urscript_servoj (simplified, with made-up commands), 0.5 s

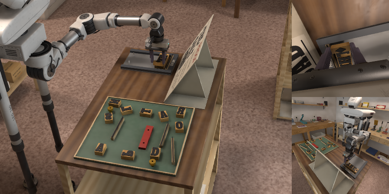R joints -82 97 83 86 84 97 86, 684 357 65, 1 0 -100, -100 1 -1, 49. Torso joints 612. Base. Camera 1181 -1363 1226, -25 75 -61, 96 28 -5
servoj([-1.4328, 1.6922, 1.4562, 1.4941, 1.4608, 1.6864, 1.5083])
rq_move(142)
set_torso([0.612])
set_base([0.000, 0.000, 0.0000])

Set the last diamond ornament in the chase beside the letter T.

servoj([-1.4410, 1.6777, 1.4653, 1.5081, 1.4725, 1.6664, 1.4963])
rq_move(162)
